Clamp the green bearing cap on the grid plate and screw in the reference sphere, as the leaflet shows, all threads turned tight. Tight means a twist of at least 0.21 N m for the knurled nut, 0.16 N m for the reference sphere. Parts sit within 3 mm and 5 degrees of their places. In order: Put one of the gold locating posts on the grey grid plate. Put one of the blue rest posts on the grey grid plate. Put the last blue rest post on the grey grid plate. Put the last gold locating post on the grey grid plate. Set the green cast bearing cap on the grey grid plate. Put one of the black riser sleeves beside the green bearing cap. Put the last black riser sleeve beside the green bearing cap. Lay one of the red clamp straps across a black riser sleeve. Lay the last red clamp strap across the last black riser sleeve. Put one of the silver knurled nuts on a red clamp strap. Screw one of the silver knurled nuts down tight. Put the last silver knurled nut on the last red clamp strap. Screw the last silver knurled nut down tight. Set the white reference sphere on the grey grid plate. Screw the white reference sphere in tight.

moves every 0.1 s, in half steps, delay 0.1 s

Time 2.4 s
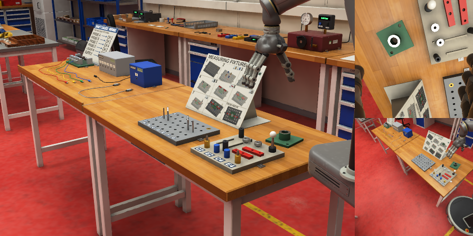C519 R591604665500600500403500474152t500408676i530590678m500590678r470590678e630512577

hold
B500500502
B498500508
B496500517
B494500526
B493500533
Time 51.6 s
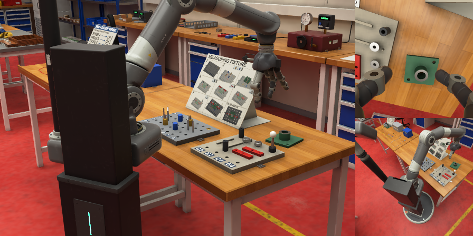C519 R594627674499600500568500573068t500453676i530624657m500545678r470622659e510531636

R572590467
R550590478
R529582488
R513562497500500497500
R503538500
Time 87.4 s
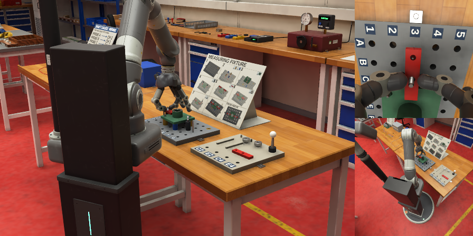C519 R491652731497600498584504554014t500478659i530605672m500515661r470596676e469525656

R500480500t500496500m500504500
R502468499t500493500i500505497m500509500r500508496
R503462495498502501500t500493499i500512491m500510499r500516491
R514470477500512500500t500496499i500509493r500521487
R529482457500524500500i500509493r500518487
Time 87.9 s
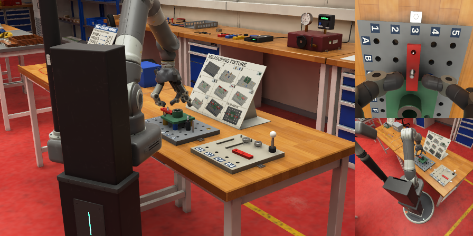C519 R491645730497600498585504552030t500471658i530612667m500525660r470607670e468521651

R540490436500542500500i500510492
R548492424500558500500r500505496
R553494417500568500500i500505495r500503497
R555496416499570498500r500505496
R553498417497572500500i500502498r500505496
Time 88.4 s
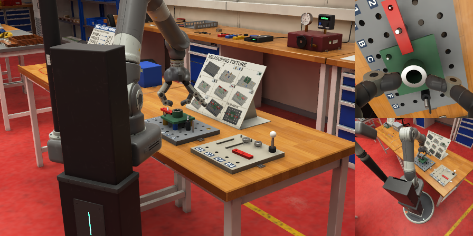C519 R504642710497600500600503504033t500470658i530622659m500527660r470618663e468514639

R551498419499572498500i500503497r500505496
R552498416499572498500i500503497r500504496
R552500416499572498500i500505496
R553502417499574498500i500503497r500503497
R553502420497572500500r500505496
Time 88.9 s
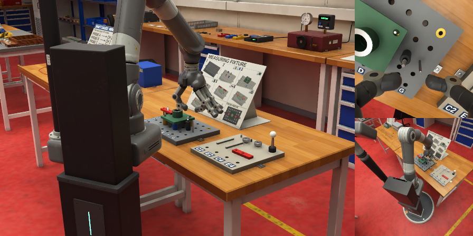C519 R518642687498600502579503438033t500470658i530621660m500527660r470621660e468510629

R551502419497572500500i500505496
R551504419499574498500i500505496r500503497
R553504420499572498500
R553504417497572500500
R553506417497572500500
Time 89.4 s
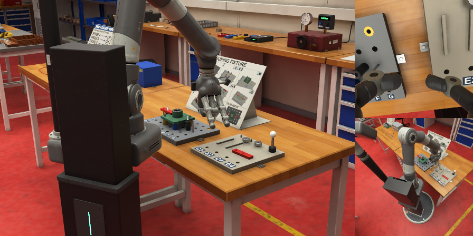C519 R531643667499600502526503403033t500470658i530624658m500527660r470625657e470509625

R553508417497572500500
R553510417497572500500
R554510419497572500500
R553514417497570500500
R553516417497566500500
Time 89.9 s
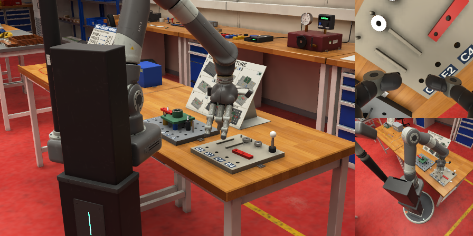C519 R546645644499600501457501410033t500470658i530625657m500527660r470625656e475510626

R548520424499558498500
R542524435499546498500
R529526457499528498500
R516524476
R505514490499502498500
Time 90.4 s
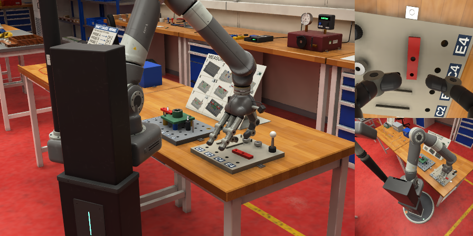C519 R558651625500600501419500441033t500470658i530625657m500527660r470625656e486515632

hold
hold
hold
hold
R500516500t500501500m500498500r500499501
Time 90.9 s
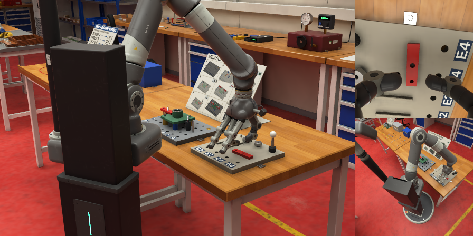C519 R559653624500600500419500442033t500470658i530625657m500527660r470625656e487516633

R500532500t500505498i500497502m500492497r500495504
R500542500t500502499i500499500m500498499r500499501
R500540500t500506498i500496503m500492497r500496504
R500528500t500500501i500502498m500499501r500502499
R501516502t500503499i500498502m500494499r500496503
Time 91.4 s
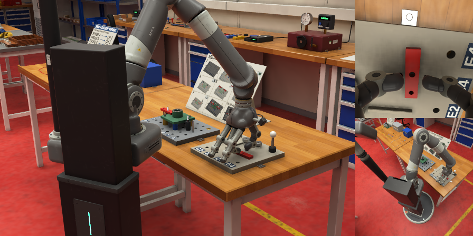C519 R559663624500600500419500442022t500475657i530621659m500520658r470623659e493521637

Rt500498501i500503498m500505502r500502498
Rm500505502r500505496
Rt500498501r500506494
R499500498
Rt500505500m500496500
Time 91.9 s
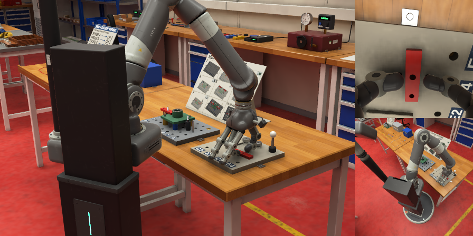C519 R559664624500600500419500442028t500473658i530625657m500524660r470623658e494521637

R500502500t500507500m500495500
Rm500495500
Rt500500501m500495500
Rt500497500m500495500
Rt500500499m500497498r500500501
Rt500502498i500498502m500497498r500499502
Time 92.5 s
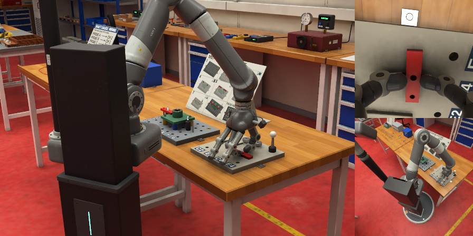C519 R559664624500600500419500442017t500478658i530625657m500518660r470624657e494521637

Rt500505498i500497503m500497498r500495504
Rt500504499i500496503
Rr500496504
R500500500i500498502r500496503
R500494500i500496503
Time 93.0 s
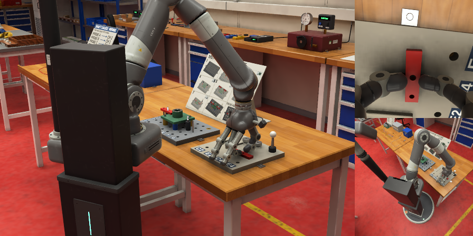C519 R559664624500600500419500442015t500479657i530620661m500517659r470620661e494521637

R498484501r500497502
R495464504500498500500t500504499i500498502m500495499r500499501e477482483
R492450509500494500500t500504498i500498502m500494498r500498502e466474476
R484446527500476500500t500505498i500497502m500493497r500497502
R474450543500456500500i500500499m500491496r500496502
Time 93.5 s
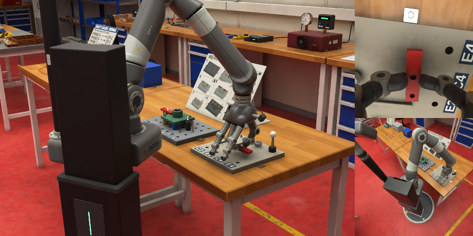C519 R558655626500600500422500438015t500479658i530616664m500517660r470615665e486515632

R465458557498438501500t500506497i500500499r500497502
R460466561498424501500i500496502m500490495r500498502
R460474564501418502500t500507496i500494504m500489494r500497502
R458480565501418502500
R457482563500416500500t500508496i500496503m500487494r500497502
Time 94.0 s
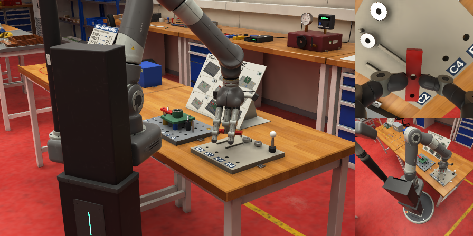C519 R548645642500600500477500403014t500479658i530611667m500517661r470610668e476509624

R457484563500416500500t500509496i500496503m500487493r500497502
R460488564501416502500
R461490562501416502500t500510495i500497502m500485492r500497502
R460492564500416500500
R458492562500416500500t500511494i500497502m500484491r500497502
